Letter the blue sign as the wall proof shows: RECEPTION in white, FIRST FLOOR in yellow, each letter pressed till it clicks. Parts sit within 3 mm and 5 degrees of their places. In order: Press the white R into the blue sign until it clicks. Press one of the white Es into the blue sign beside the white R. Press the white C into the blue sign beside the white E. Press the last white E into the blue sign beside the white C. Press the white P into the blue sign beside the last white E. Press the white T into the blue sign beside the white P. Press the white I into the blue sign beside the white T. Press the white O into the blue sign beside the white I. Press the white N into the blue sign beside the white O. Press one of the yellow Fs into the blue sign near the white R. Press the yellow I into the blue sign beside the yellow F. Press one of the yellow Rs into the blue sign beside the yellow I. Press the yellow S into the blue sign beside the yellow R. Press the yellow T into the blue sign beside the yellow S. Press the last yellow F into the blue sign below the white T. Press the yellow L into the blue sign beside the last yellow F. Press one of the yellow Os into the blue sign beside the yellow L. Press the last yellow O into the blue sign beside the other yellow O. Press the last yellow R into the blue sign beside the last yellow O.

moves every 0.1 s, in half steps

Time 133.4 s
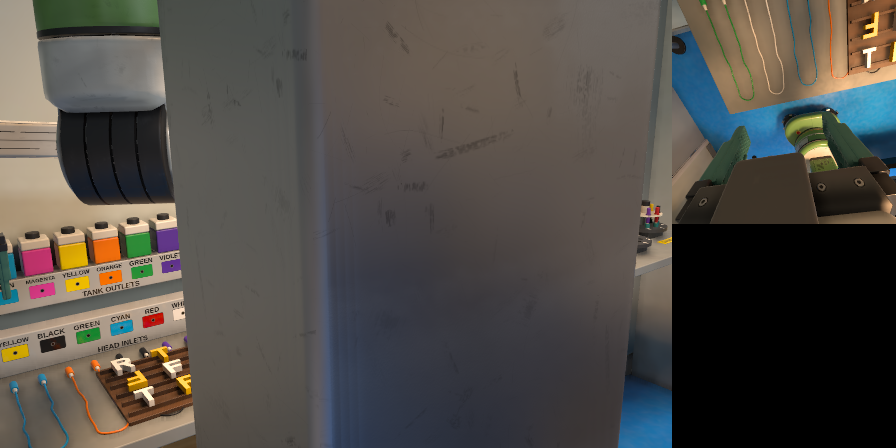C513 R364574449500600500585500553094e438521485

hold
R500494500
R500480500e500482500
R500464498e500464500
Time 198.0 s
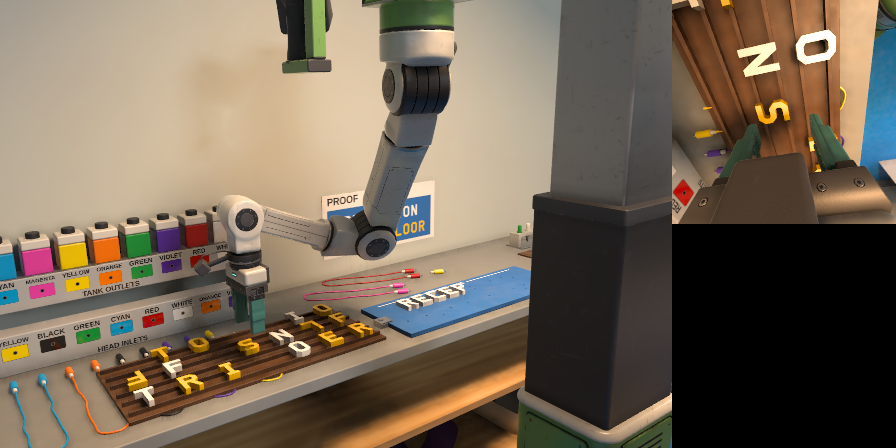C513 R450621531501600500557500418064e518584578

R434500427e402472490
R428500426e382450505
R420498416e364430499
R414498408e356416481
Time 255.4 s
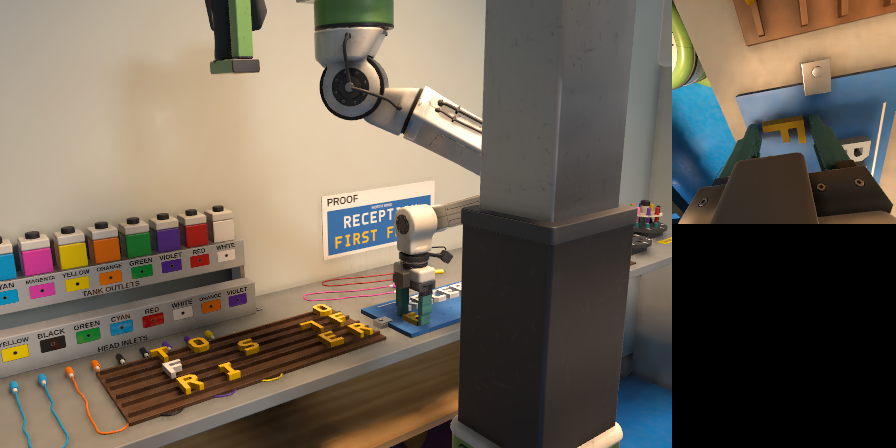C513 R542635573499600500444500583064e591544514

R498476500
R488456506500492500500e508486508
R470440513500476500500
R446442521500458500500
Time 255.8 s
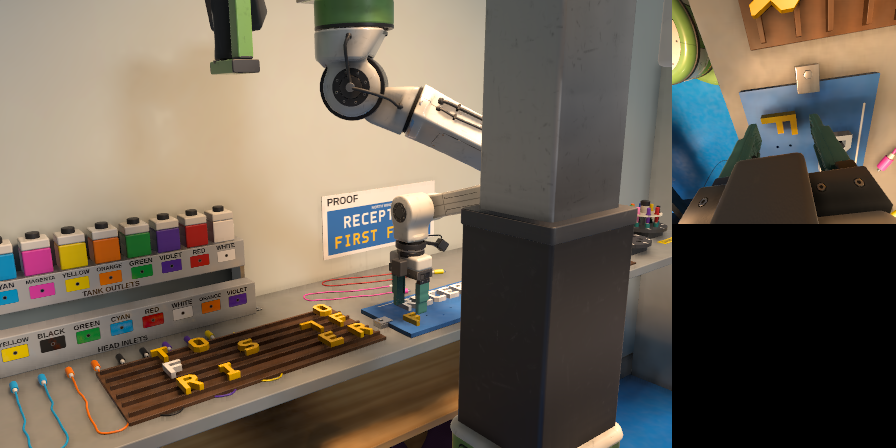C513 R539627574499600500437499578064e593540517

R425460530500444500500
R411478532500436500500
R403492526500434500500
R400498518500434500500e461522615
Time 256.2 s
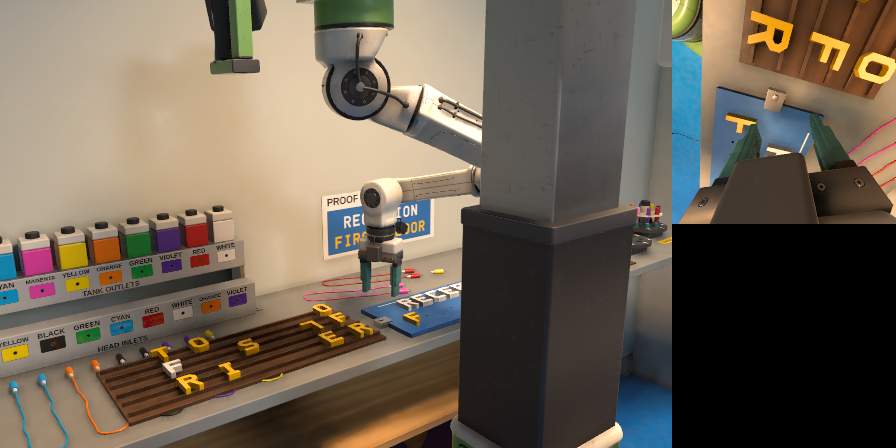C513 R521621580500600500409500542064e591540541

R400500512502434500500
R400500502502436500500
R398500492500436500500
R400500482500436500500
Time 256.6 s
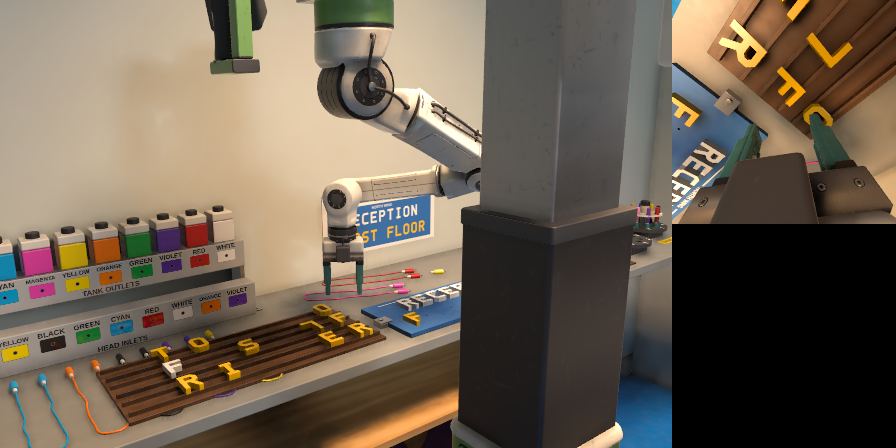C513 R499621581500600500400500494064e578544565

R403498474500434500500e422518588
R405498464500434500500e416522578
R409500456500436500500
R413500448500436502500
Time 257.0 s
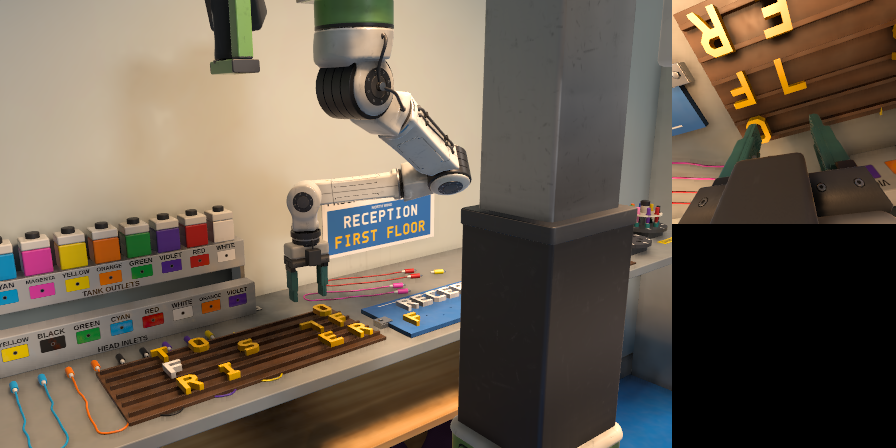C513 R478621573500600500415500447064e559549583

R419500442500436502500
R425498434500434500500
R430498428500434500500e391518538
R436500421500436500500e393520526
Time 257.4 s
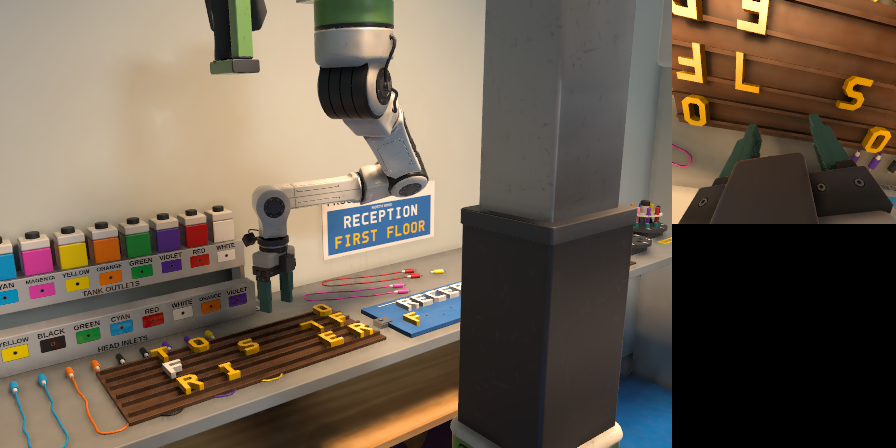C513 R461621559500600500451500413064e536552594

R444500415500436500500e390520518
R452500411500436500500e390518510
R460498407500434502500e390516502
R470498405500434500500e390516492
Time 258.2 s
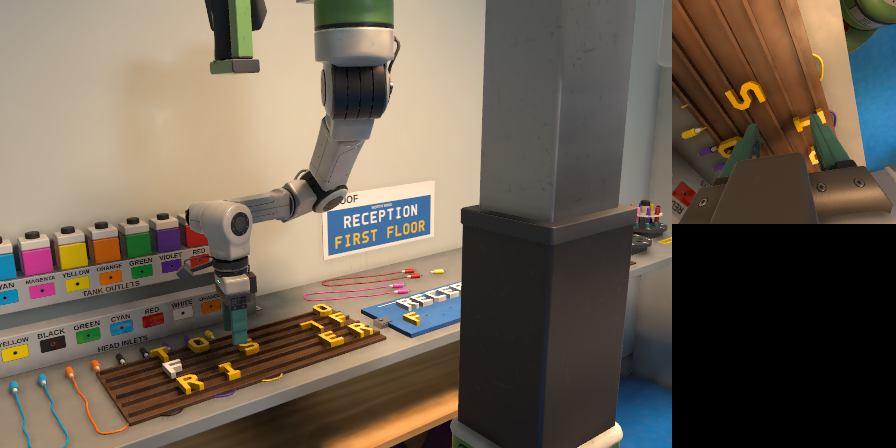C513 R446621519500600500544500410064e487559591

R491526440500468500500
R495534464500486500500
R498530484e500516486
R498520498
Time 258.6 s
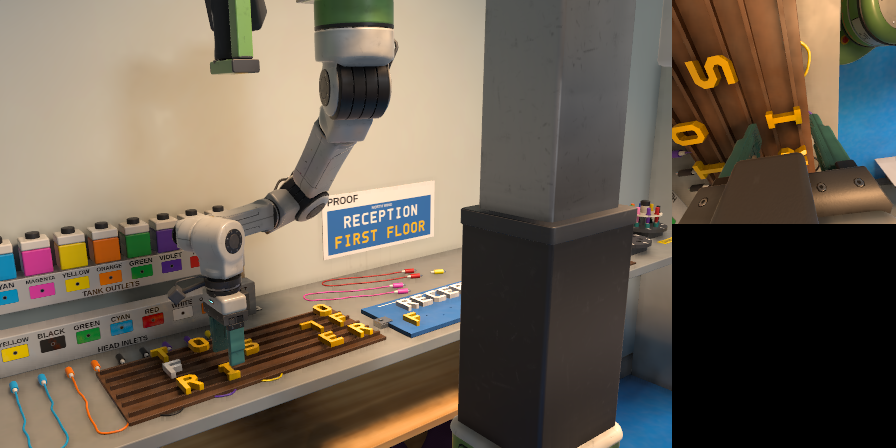C513 R445627510500600500558500418064e480563585

R500508502500500502500
hold
hold
hold
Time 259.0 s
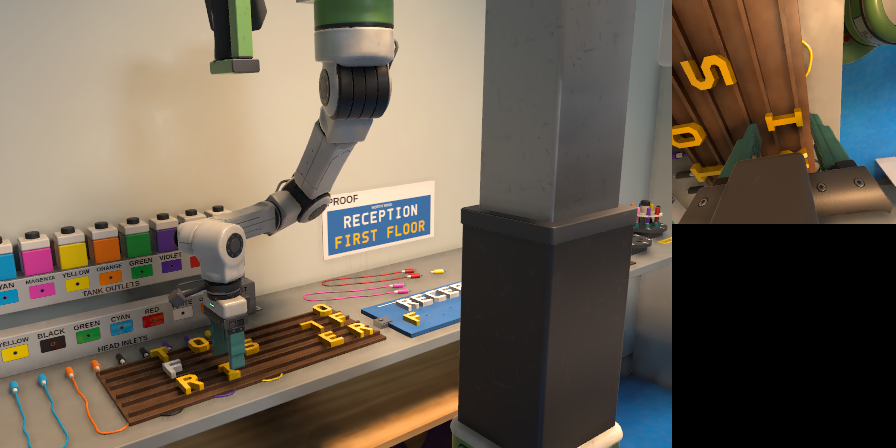C513 R445628510500600501558501418064e480563585

R500508500
R500518500
R500524500
R500524500
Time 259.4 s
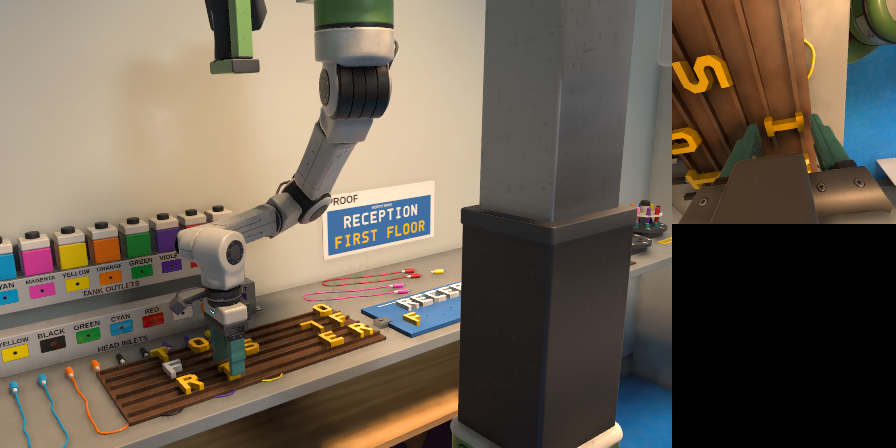C513 R445632510500600501558501418064e480563584

R500518500498500500500
R500512500498500500460
R500506500500500500460
R500502498500500500460
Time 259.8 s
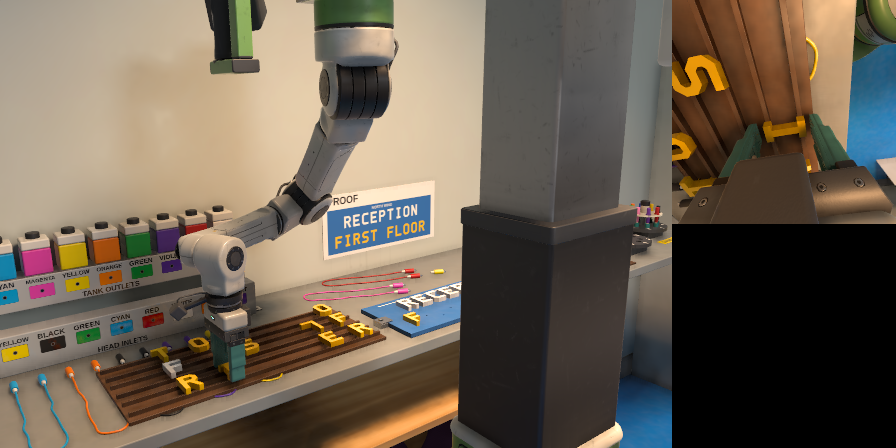C513 R445634510500600500558500418064e481564584

hold
R502498500500500500460
R502498500500500500460
R500500500500500500490
R500500500500500500490
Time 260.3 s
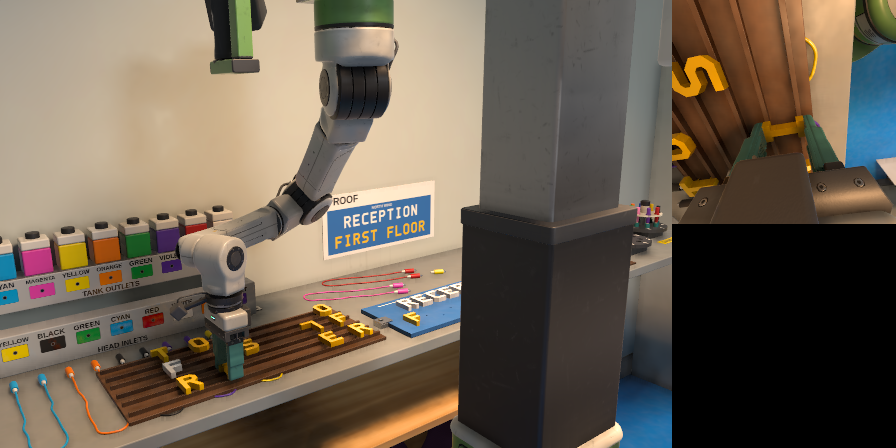C513 R445634510500600500558500418049e481564584

R500496500500500500490
R500480500
R500462506
R505446528e511476526
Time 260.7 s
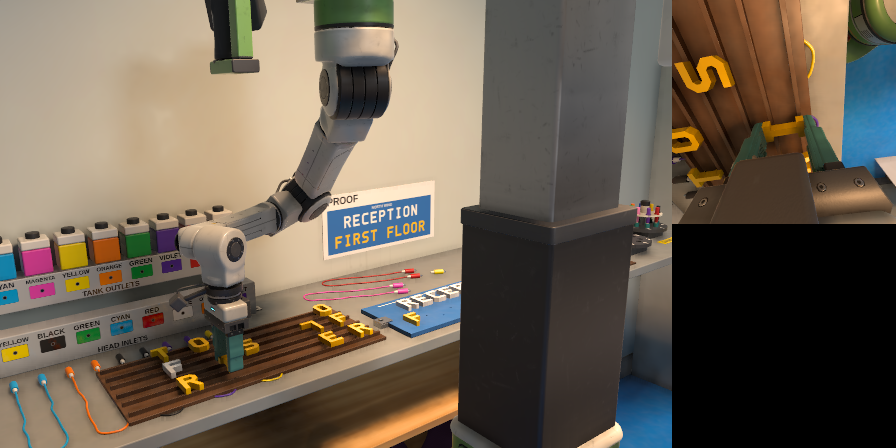C513 R445629511500600500558500418049e481563585

R511440556e529460545
R518456590e555442565
R521478616e580430572
R529492623e595426566
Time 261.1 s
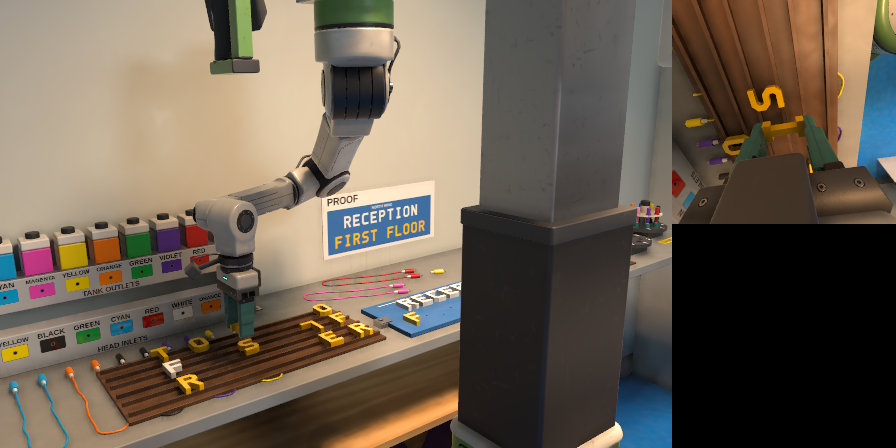C513 R449621532499600500558500418049e492551598

R537498623e601424554
R549500619e607424542
R561500615500502498500e611426530
R574498606
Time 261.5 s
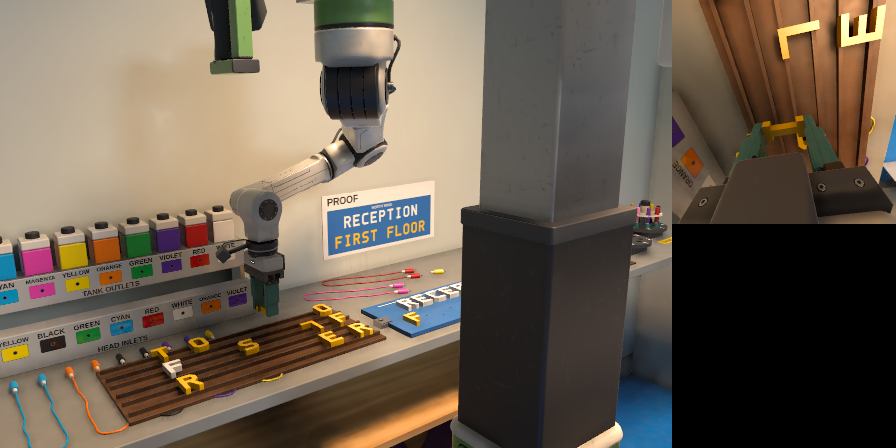C513 R460621557500600500557500418049e515535608

R584500596
R596500584
R606500574
R613498561
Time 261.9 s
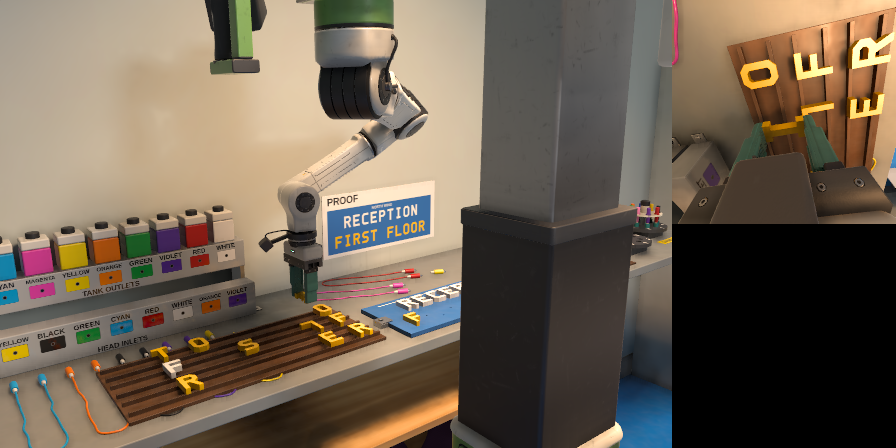C513 R481621575500600500557500418049e540518607

R619498547e609440458
R625500531e632466429
R628500519e654492393
R630500507e653504365
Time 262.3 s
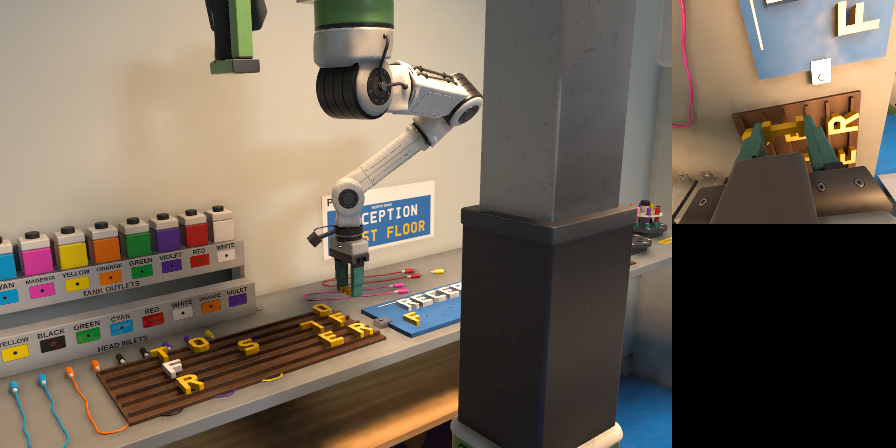C513 R509621582500600500557500418049e568510592

R630500499502502500500e633502351
R628500495e605496352
R628500495e587496346
R624500495e565504349
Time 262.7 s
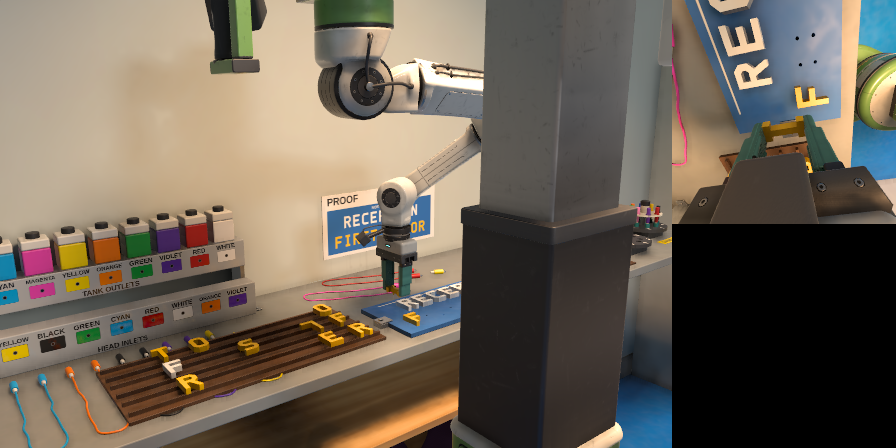C513 R536621581500600500556500417049e593509560

R614504495e543508367
R586522496e522514413
R554540497e507532450
R524540499e499544470
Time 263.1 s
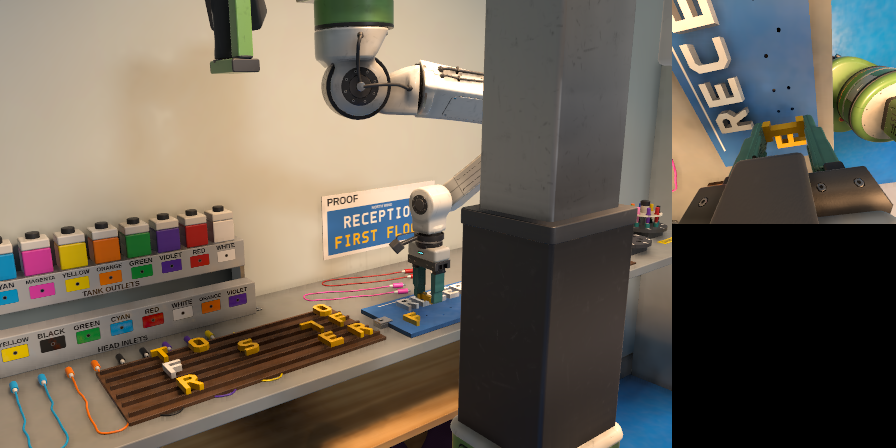C513 R552627580500600500556500417049e599513539

R508530500e498538480
R502516500e498522490
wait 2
R498498500
hold
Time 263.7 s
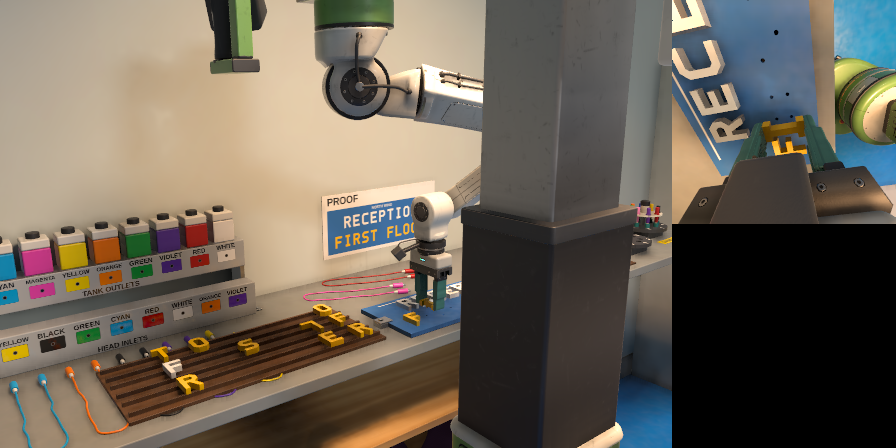C513 R553630580500600500556500417049e599518536

hold
R500510500
R498520500
R498522500
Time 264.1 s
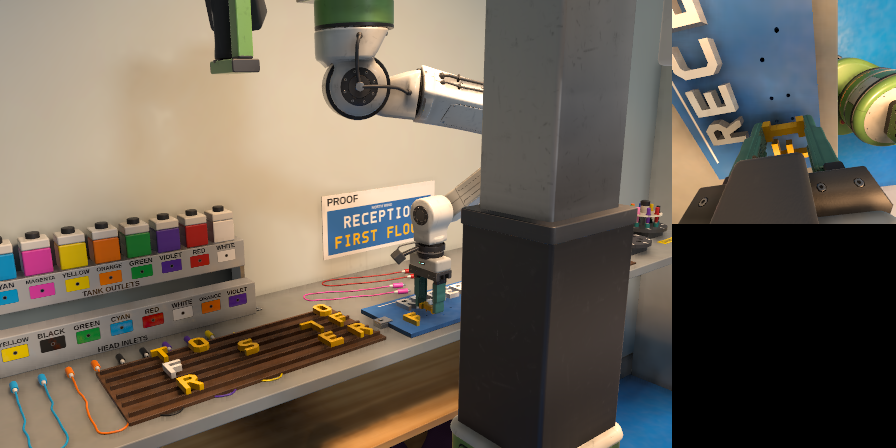C513 R552632580500600500556500417049e598520536

R500516498
R502512498
R500512500
R500514500
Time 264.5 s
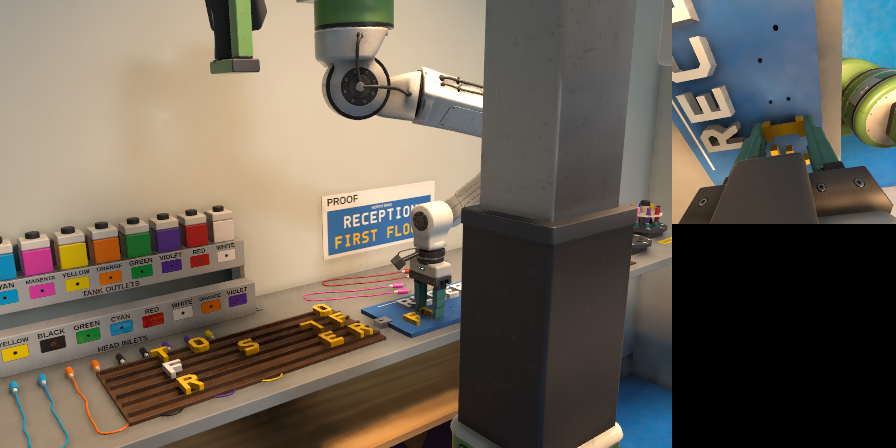C513 R553635580500600500556500417049e598522537

R500514500
R500516500
R500524500e496522496
R500528500e494530492
Re494534484
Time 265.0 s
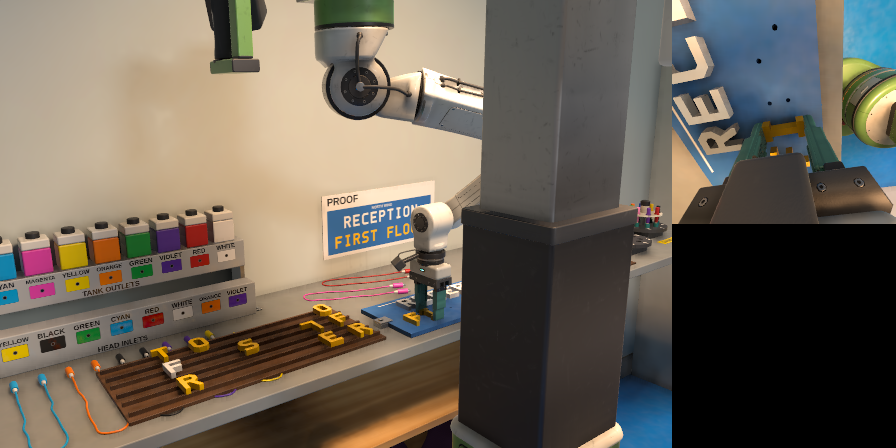C513 R553636580500600500556500417049e598523536

R498514500e495530476
R498500500e500516478
R498496500
hold
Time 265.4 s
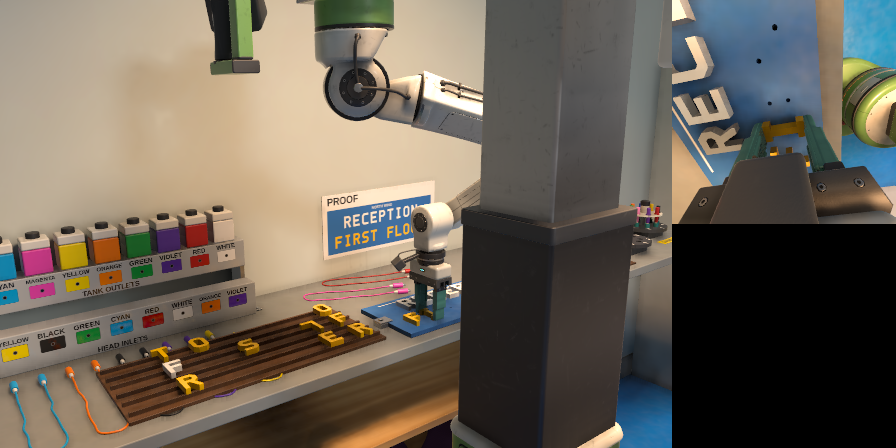C513 R553636580500600500556500417049e597526533

hold
R498496500500500500515
hold
hold
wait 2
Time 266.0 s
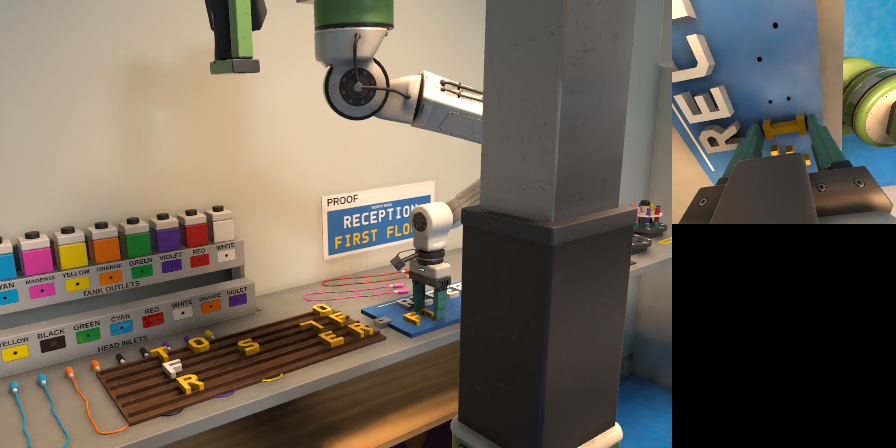C513 R552636580500600500556500417063e597526533

hold
R502500500
hold
R500490500
R500474500
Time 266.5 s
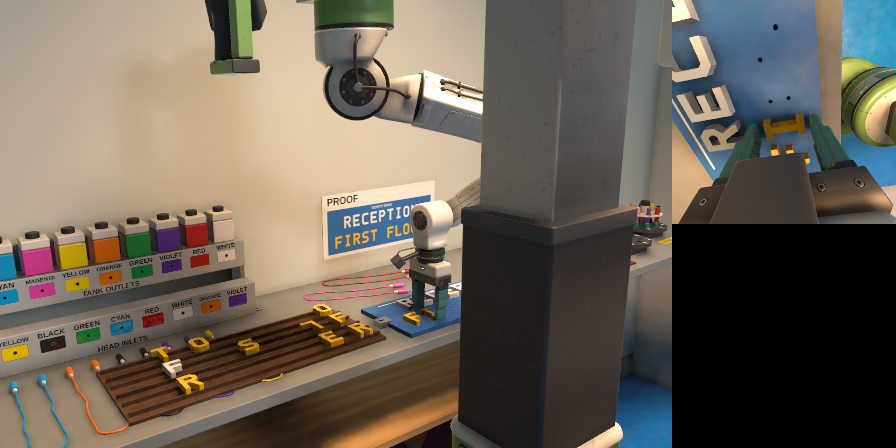C513 R552634580500600500556500417064e598525533

R488456500
R466440501e506474504
R436440503e498490522
R406458504e487518548
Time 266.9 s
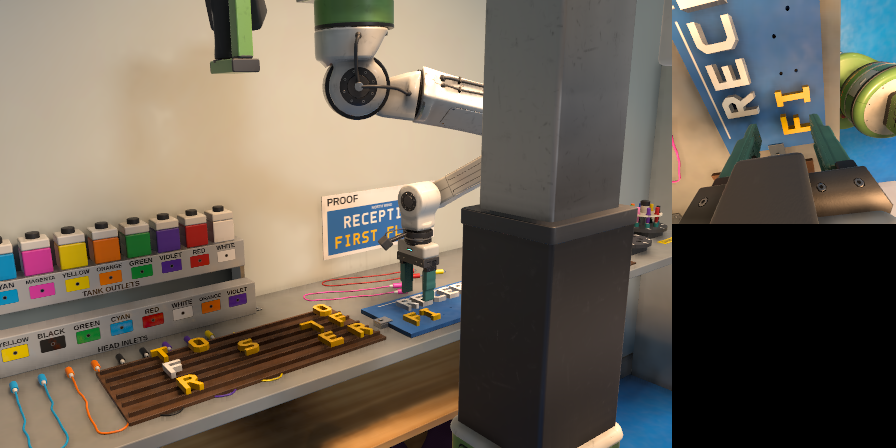C513 R543622581500600500556500417064e598521535

R384480507e476544571
R376492507e464562579
R376498505e452570583
R376500505e438574585
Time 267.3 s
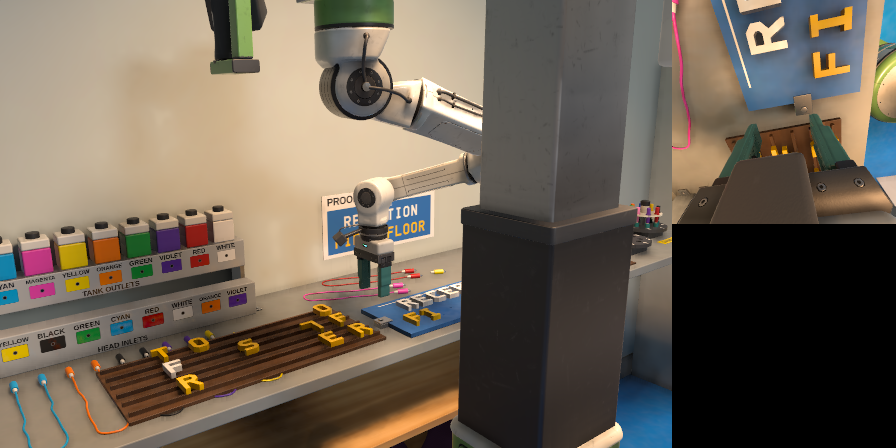C513 R516621582500600500556500417064e591532551

R376500501e430574582
R378500491e420572576
R379500479e413572566
R381500467e407572556
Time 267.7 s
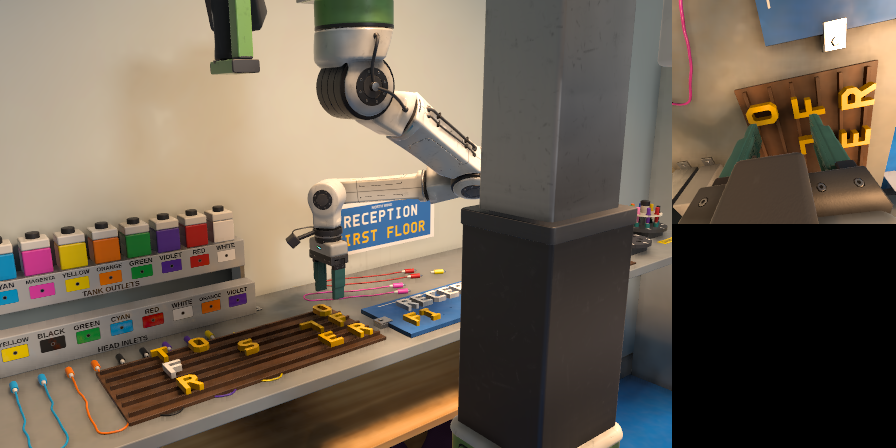C513 R490621579500600500556500417064e574548568

R385500455500498500500e401572544
R391500442e399570530
R400500430e398566518
R408498420e397542534
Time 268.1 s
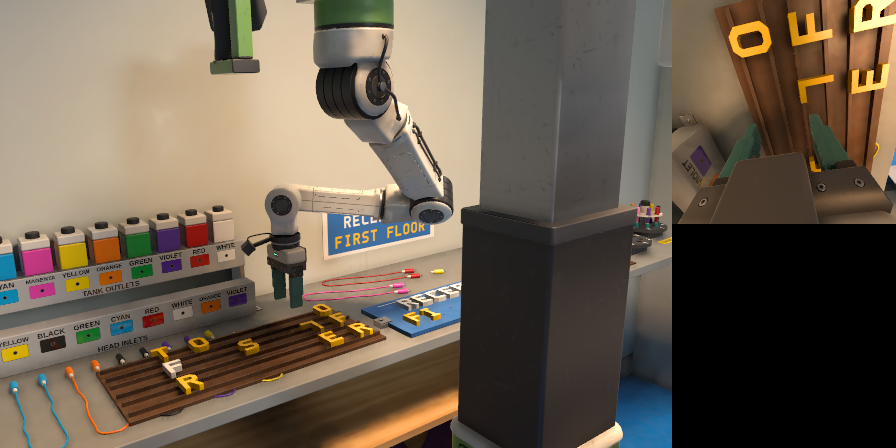C513 R467621565500600500557500418064e552564575

R416498410e389518552
R426500402e381506553
R434500395e371500549
R440500391e359492543
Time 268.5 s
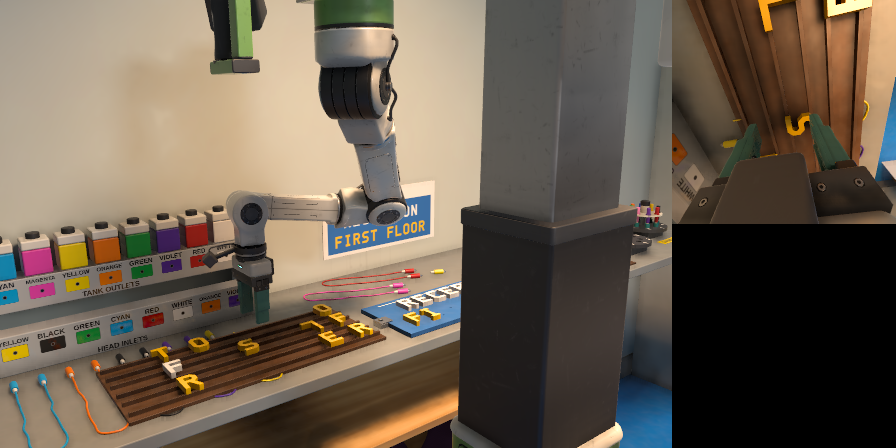C513 R451621544501600500557500418064e526566586

R442500391e360506513
R442498389e379534469
R442498389e397552436
R442500389e406550422
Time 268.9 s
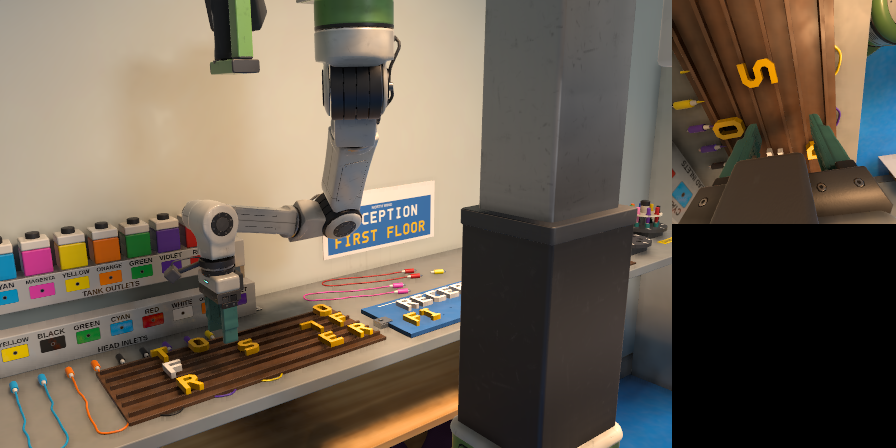C513 R438621520501600500557500418064e499572581

R446502395e402532430
R450500403500498500500e393502452
R456508421e401484472
R469524445e428480484
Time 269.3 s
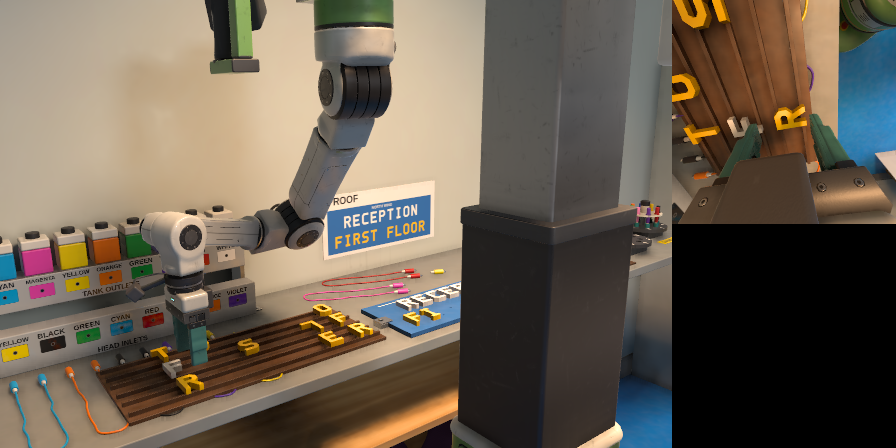C513 R429622500501600500557500418064e477574569

R481534468e458486495
R492530488e480488504
R498520500e494492508
R500508502500500502500
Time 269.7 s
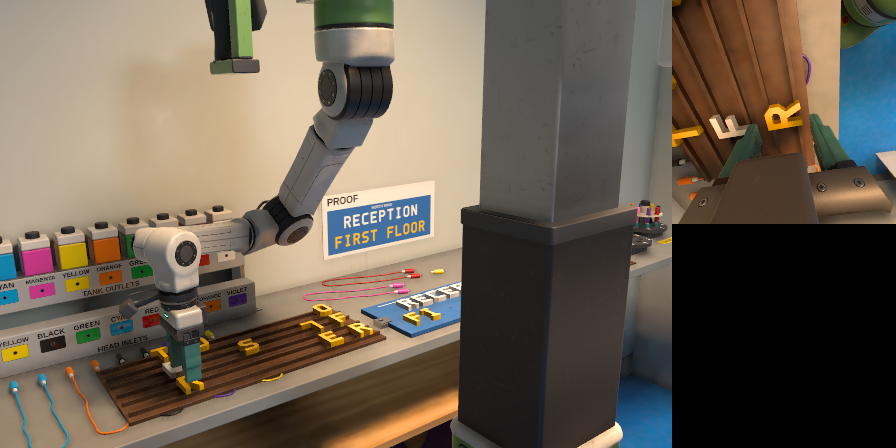C513 R427628498501600500557500418064e470572568

hold
hold
hold
R500508500
R500518500
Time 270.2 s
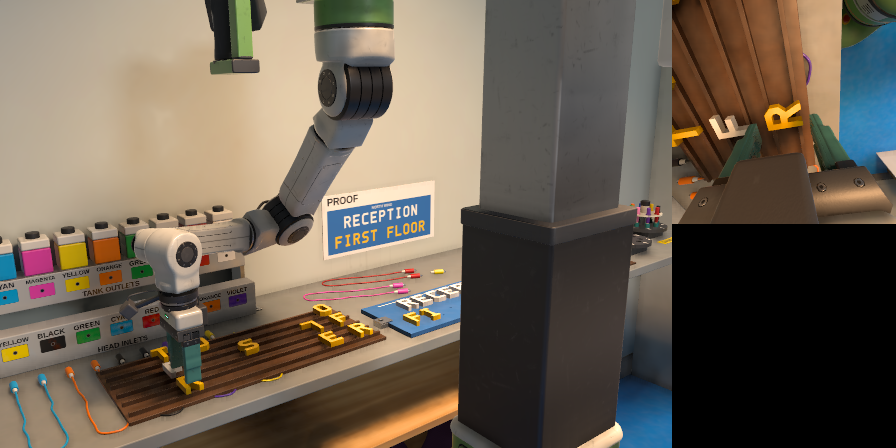C513 R427629498500600500557500418064e471572568

R500524500
R500524500
R502518500
R500512500500500500460
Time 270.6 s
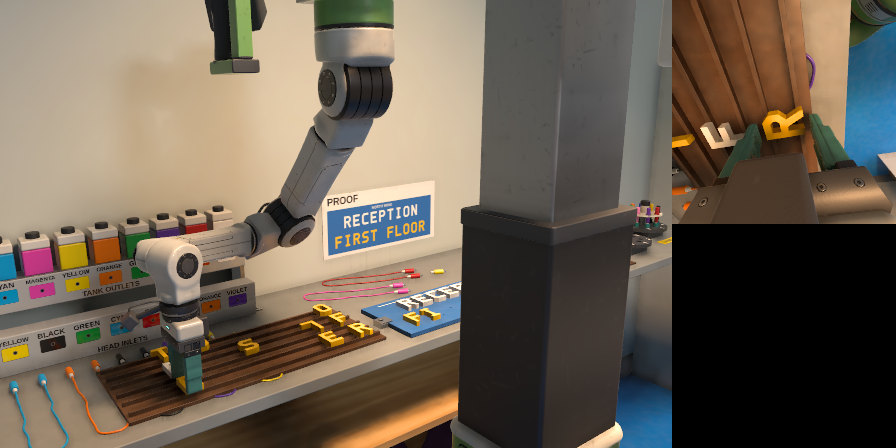C513 R427633498500600500557500418064e472573568

R500506500500500500460
R500500500500500500460
hold
R500500500500500500460
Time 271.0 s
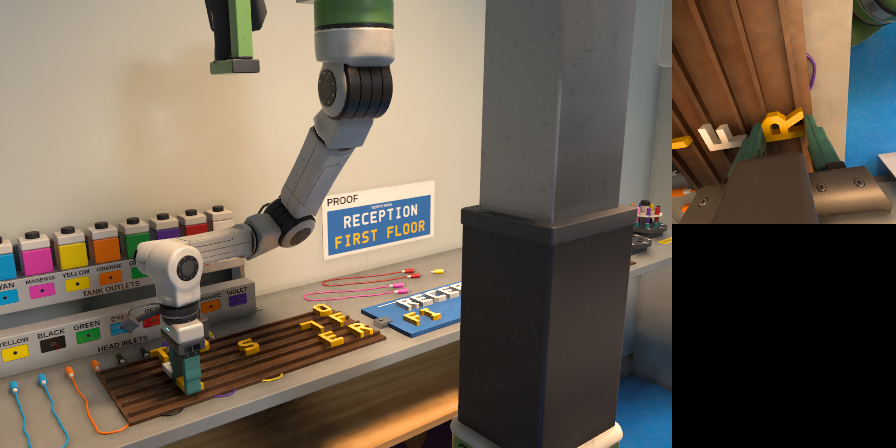C513 R427634498500600500557500418050e472573568

R500500500500500500490
R500498500500500500490
R500482502500500500490
R504462506
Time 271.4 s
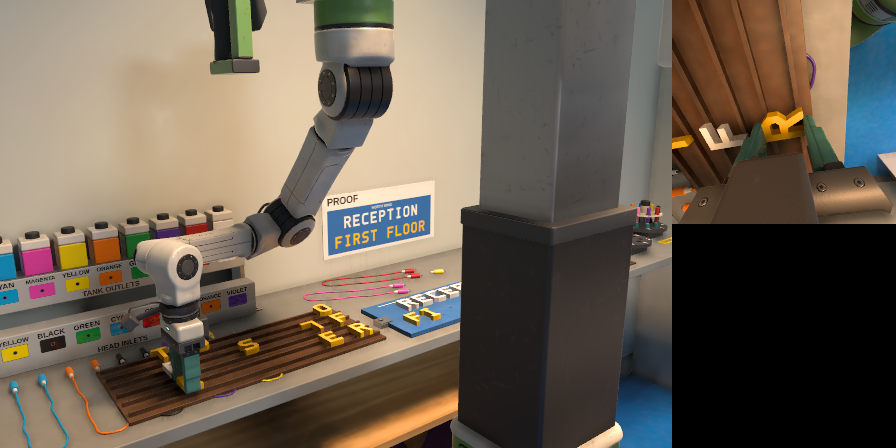C513 R427633498500600500557500418049e471572568

R513446524e497472534
R525440547e503454560
R542454577e536452581
R556476601e574456588
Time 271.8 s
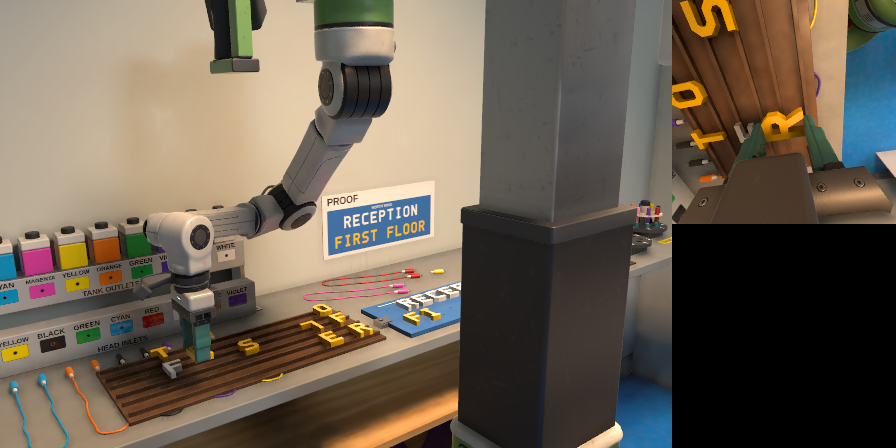C513 R432622508499600500557500418049e474564580

R561490613e598454588
R561498615e606446580
R563500613e610440570
R563500613e621444555
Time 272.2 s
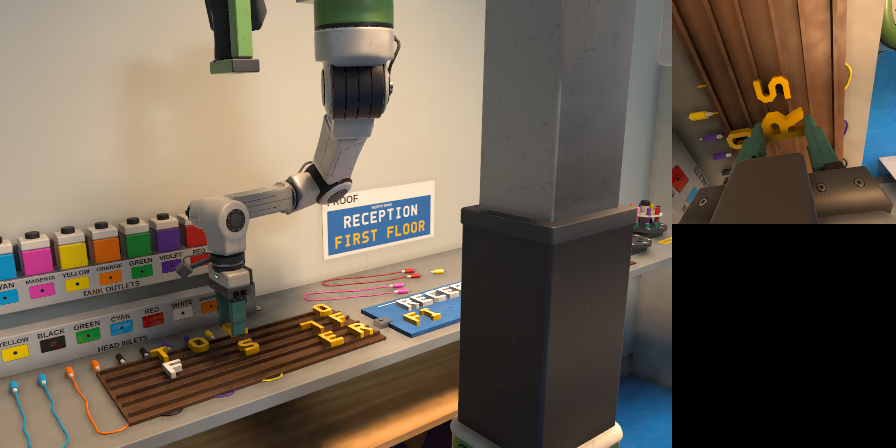C513 R445621533500600500557500418049e496553597

R563500613e625444541
R563500613e621436531
R570500608
R578500602
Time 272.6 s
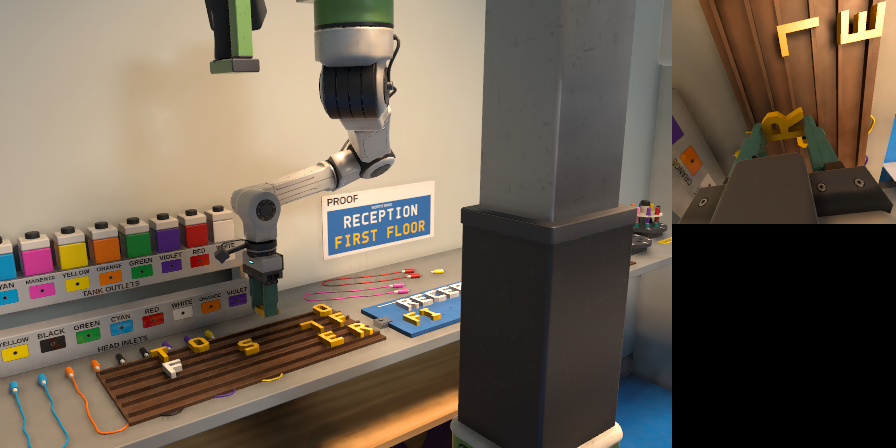C513 R459621557500600500558500418049e523539605

R588500592
R598500582500502500500e616430485
R608498568e615434471
R615498555
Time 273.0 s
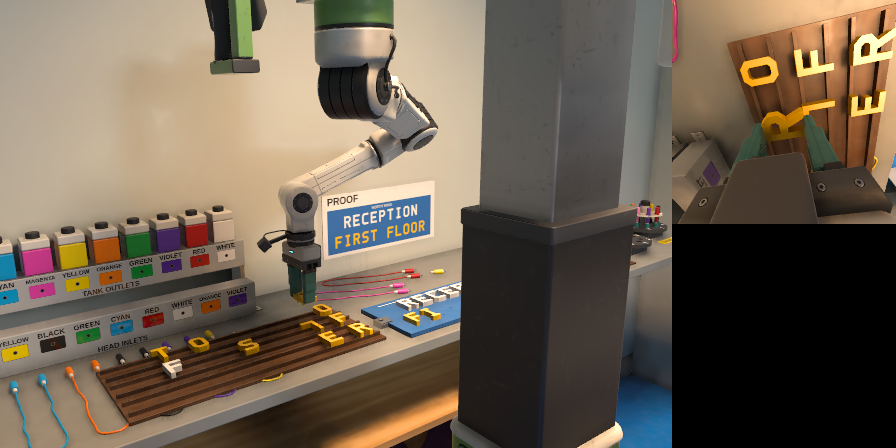C513 R480621575500600500557500418049e548523603

R619498541
R625500531e597436444
R626500519e612462413
R628500511e618480387
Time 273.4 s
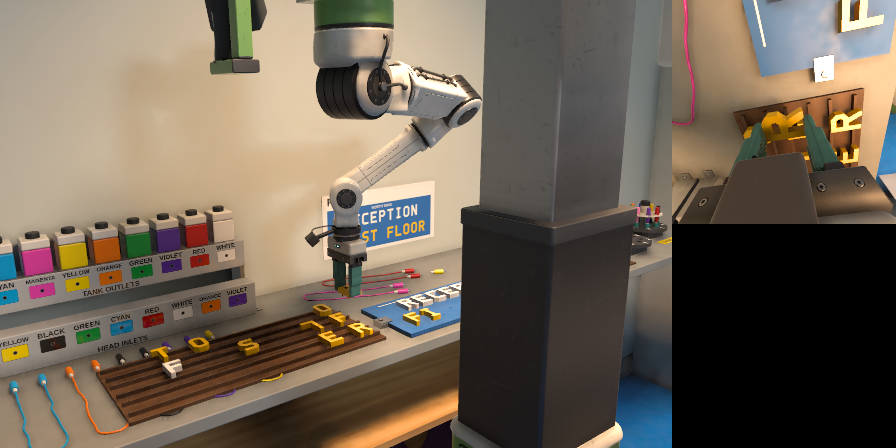C513 R507621582500600500557500418049e571510589

R628498509e615492363
R628498509500500498500e603502350
R628500509e581502354
R628502509e561500363
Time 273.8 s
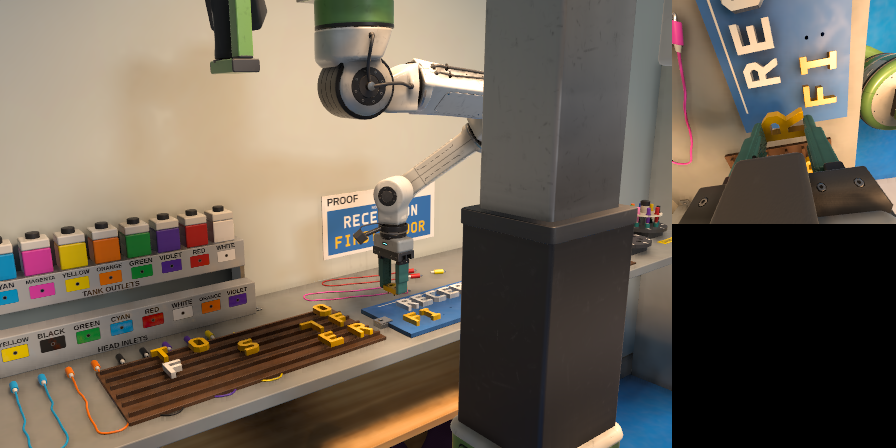C513 R535621584500600500556500417049e593509559

R622502509e541502381
R610504508e526506403
R582522506500500500500e513510444
R552538503e503530466
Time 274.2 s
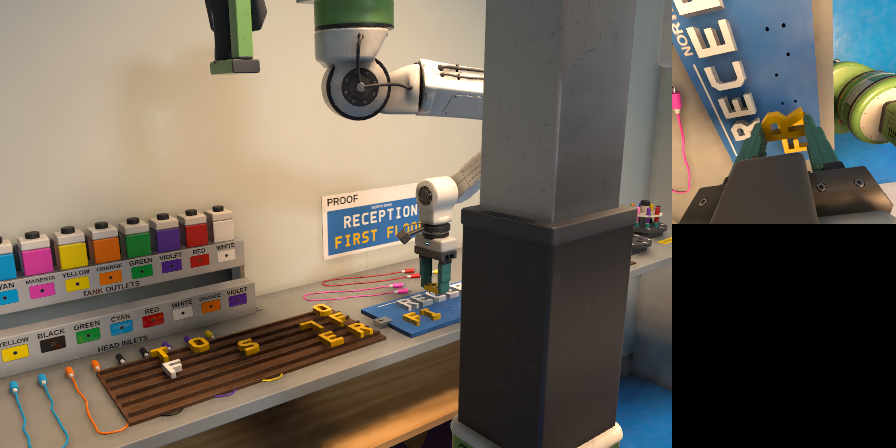C513 R558623586500600500556500417049e599510539

R524540501e498542480
R508530500e498536484
R500516500e498522492
hold
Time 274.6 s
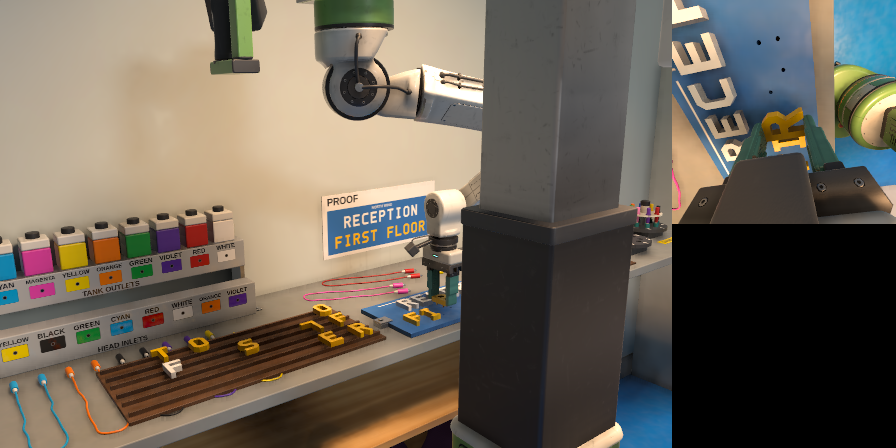C513 R561630586500600500556500417049e599518535

hold
hold
R500510500
R500520500
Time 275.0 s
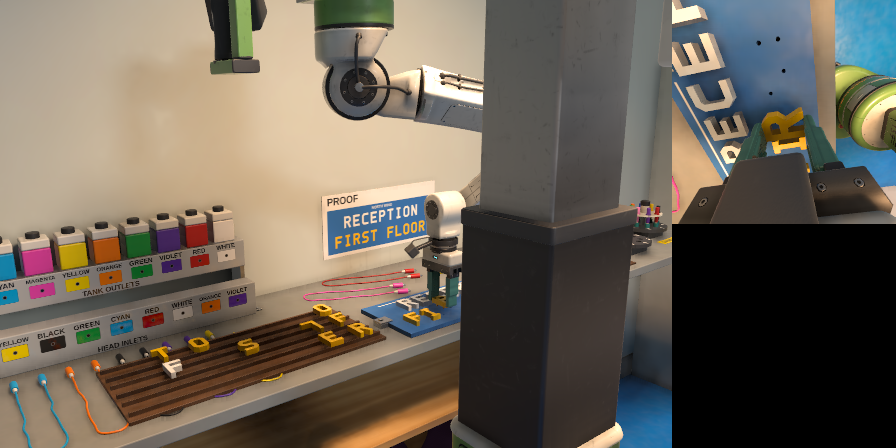C513 R561631586500600500556500417049e599518535

R500520500
R500514500
R500512500
R500512500
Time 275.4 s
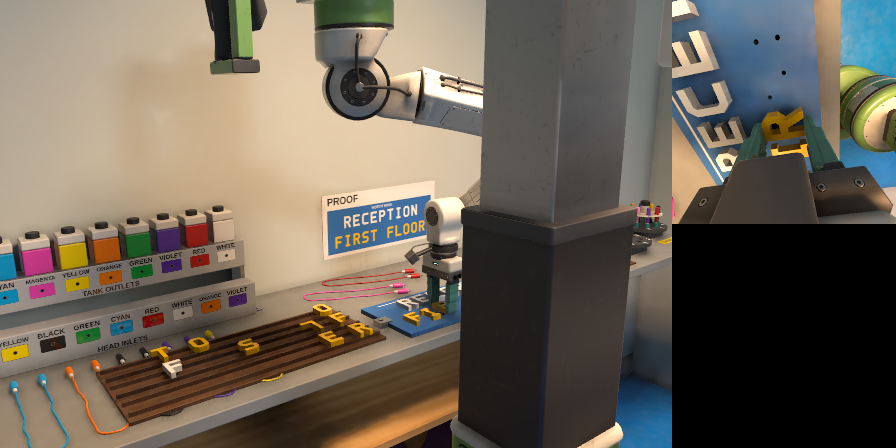C513 R561634586500600500556500417049e598521536

R500514500
R500516500
R500516500
R500524500
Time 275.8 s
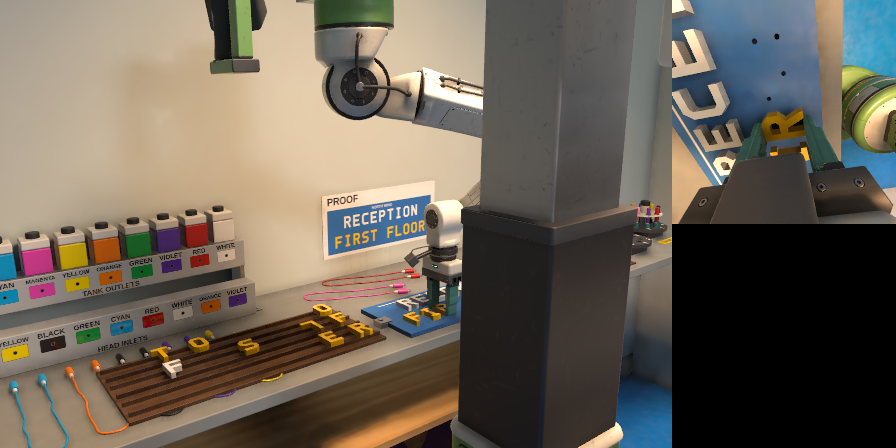C513 R561636586500600500556500417049e598522537

R500526500e494528492
Re494534484
R500512500e496530478
R500498500e500512484
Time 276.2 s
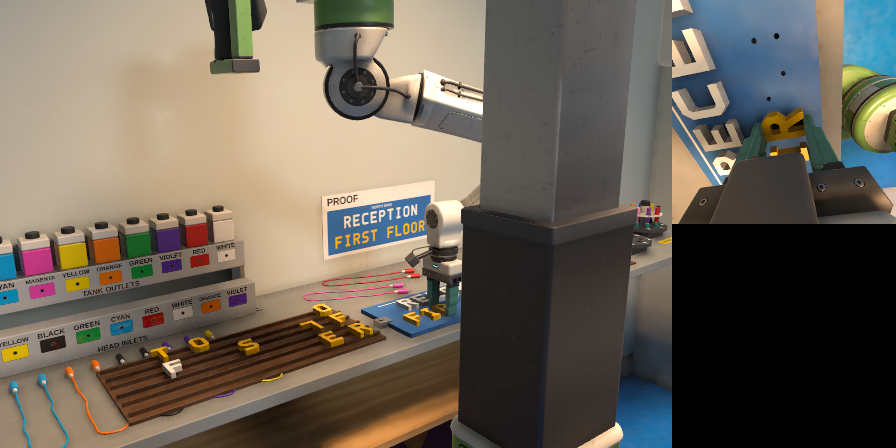C513 R561636586500600500556500417049e598525533

R500496500e500504494
hold
hold
R500496500500500498515
hold
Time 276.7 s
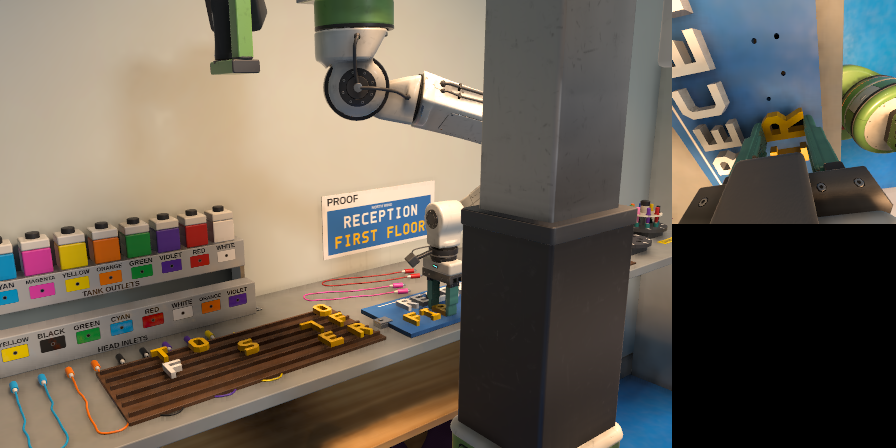C513 R561636586500600500556500417049e598526532

hold
hold
hold
hold
R500496500
